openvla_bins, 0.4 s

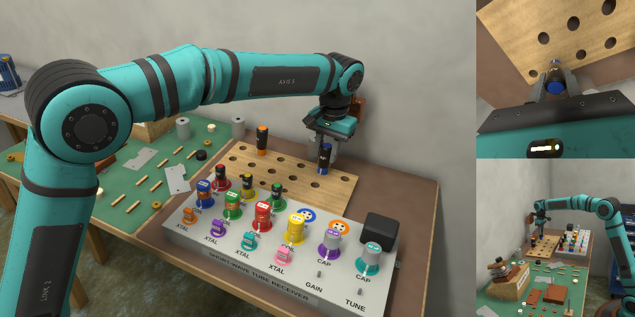R 231 -10 896, 1 80 60, -78 -37 51, 33. Camera 598, -1 -81 -59

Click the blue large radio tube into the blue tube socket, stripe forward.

117 122 93 128 123 125 3
